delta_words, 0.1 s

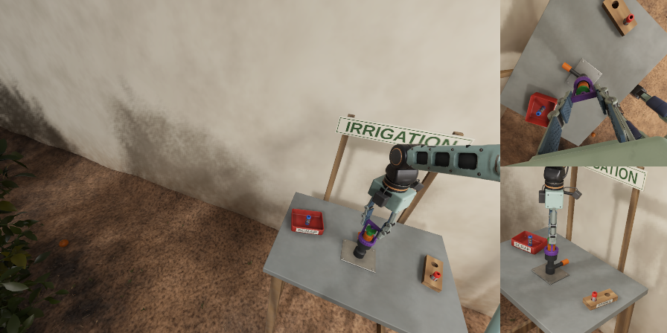R 411 598 457, 1 100 -1, 45 -1 -89, 50. Base. Camera 1555, 0 61 80, 100 0 0

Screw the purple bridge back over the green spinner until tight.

R left 1 down 1 tipaway 1 cw 29 close 12
